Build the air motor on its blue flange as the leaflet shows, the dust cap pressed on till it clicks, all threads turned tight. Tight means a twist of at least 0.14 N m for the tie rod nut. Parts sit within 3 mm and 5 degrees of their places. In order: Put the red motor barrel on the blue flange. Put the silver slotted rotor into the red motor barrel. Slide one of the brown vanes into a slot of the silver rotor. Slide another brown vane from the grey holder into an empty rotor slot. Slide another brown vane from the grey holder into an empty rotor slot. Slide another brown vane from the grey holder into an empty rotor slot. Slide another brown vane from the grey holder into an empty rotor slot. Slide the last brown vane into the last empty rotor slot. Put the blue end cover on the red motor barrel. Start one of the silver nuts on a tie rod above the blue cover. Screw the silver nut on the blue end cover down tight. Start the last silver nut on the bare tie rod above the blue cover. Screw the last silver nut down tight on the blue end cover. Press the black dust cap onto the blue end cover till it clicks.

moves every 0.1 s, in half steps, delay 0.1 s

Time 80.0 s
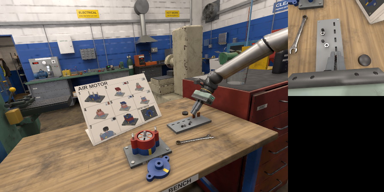C517 R558582417440576477464500593004e644493370

R478468486498520505500
R456468475498534510500
R439470467498546514500
R432472462498554514500
R429476459500558513500
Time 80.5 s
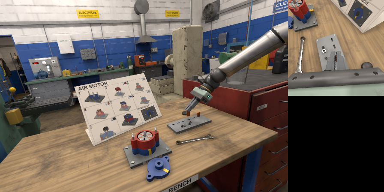C517 R546574410428570499498500600004e644483360

R428478457502562513500
R431478458503562510500
R433478459504562507500e468490489
R433478459503564505500e440488483
R434476457502564504500e412486470
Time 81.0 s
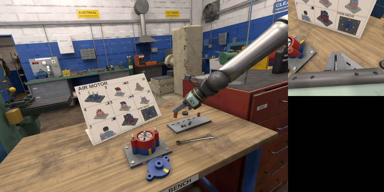C517 R525568396437563545559501581004e636478354

R436478456500562500500e397492466
R439478457498562496500e394506474
R440478454495564494500e391522487
R439480452493564495500e386536491
R440482449491562495500e384548490
